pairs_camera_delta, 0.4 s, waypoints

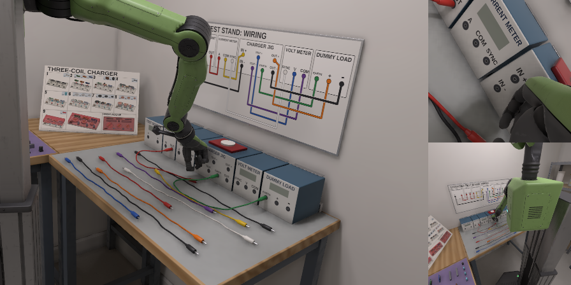R -63 99 1280, 11 98 14, 47 -17 87, 7, tips 18 32 106, 18 63 108, 6 44 74, -10 40 66. Base. Camera 536, 11 -95 -31

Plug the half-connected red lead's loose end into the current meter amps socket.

position x=-26 y=+37 z=+23 rotation rx=+0.9 ry=-1.5 rz=-0.7 grip=-1 thumb thumb_x=+0 thumb_y=-1 thumb_z=+0 index index_x=+0 index_y=+0 index_z=+0 middle middle_x=+0 middle_y=+0 middle_z=+0 ring ring_x=+0 ring_y=+0 ring_z=+0 | base forward=+0 left=+0 turn_left=+0.0
